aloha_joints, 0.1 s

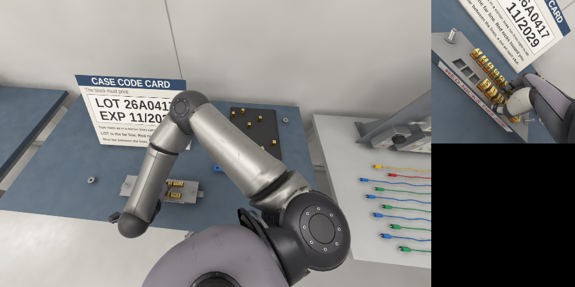R joints 100 -12 59 115 -109 -92 161, 314 95 47, 3 -1 -100, 86 -51 3, 11, tips 12 23 105, 13 56 106, 5 37 60, -9 34 55. Torso joints 832. Base. Head -25 59. Camera 112 -28 639, 46 -21 -86, -42 -91 0
[1.748, -0.214, 1.024, 2.003, -1.910, -1.599, 2.811, 0.14, 0.012, 0.023, 0.105, 0.013, 0.056, 0.106, 0.005, 0.037, 0.060, -0.009, 0.034, 0.055, 0.832, 0.000, 0.000, 0.000, -0.429, 1.037]

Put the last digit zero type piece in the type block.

[1.761, -0.206, 1.037, 2.013, -1.900, -1.604, 2.806, 0.14, 0.013, 0.023, 0.105, 0.013, 0.056, 0.106, 0.005, 0.038, 0.061, -0.009, 0.034, 0.055, 0.832, 0.000, 0.000, 0.000, -0.429, 1.037]
